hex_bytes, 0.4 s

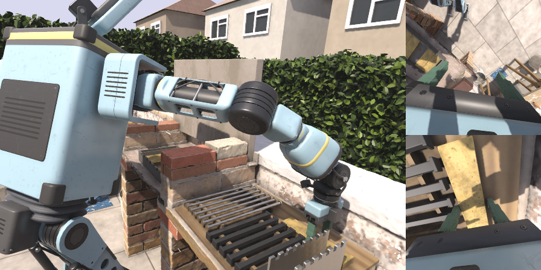R 364 466 626, 0 100 1, 86 0 51, 63. L -563 106 1220, 0 100 0, -91 0 41, 110. Base. Camera 506, 1 26 97, 100 -5 0

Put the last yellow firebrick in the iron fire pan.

80080B802800800800CB4800800800800800800000800800800
